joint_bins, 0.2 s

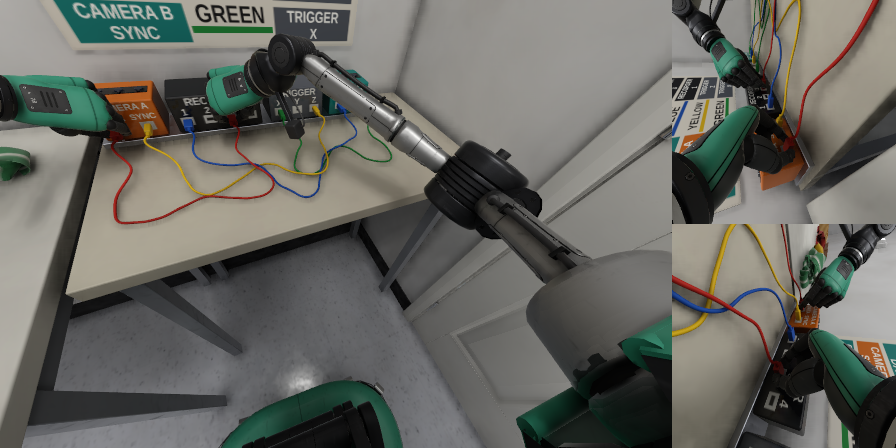R joints 89 20 -60 70 78 -51 -74, 740 13 864, 69 9 -72, -11 99 1, 5, tips 16 34 124, 16 62 126, 7 45 63, -10 43 56, -22 42 51. L joints 119 56 -106 85 121 -32 -90, 716 227 863, 71 5 -70, -5 100 2, 4, tips 16 -34 124, 15 -62 127, 7 -45 63, -10 -43 56, -22 -41 51. Torso joints 116. Base. Camera 212 -28 1136, 56 -26 -79, -31 -95 10

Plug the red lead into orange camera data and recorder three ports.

128 128 128 128 128 128 128 17 127 126 128 128 129 128 128 128 128 128 128 128 128 128 128 128 128 128 128 128 128 128 16 127 130 128 128 127 128 128 128 128 128 128 128 128 128 128 128 128 128 128
